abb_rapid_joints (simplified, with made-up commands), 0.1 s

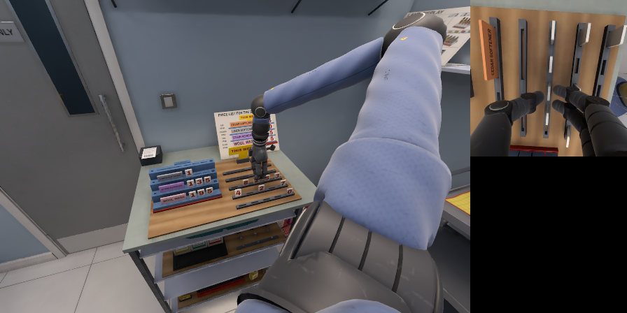R joints 2 115 -27 117 -58 10 -32, 468 -707 932, 1 -1 -100, -83 56 -1, 15, tips 0 -19 176, 15 18 178, -15 18 178. Torso joints 681. Base. Head -51 33. Camera 108 -79 1516, 52 -65 -55, -78 -62 0
MoveAbsJ [2.4,114.5,-26.6,117.1,-58.1,10.4,-31.9], v10, fine, tool0;
g_MoveTo 14.6;
Set_thumb [0.0,-19.4,176.0];
Set_index [15.2,17.7,177.8];
Set_middle [-15.2,17.6,178.0];
Set_torso [681.2];
Set_base [0.0,0.0,0.0];
Set_head [-51.4,33.3];

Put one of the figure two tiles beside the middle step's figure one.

MoveAbsJ [1.7,113.6,-26.6,117.0,-57.8,9.3,-31.9], v80, fine, tool0;
g_MoveTo 14.7;
Set_index [15.2,17.9,177.8];
Set_middle [-15.2,17.8,177.9];
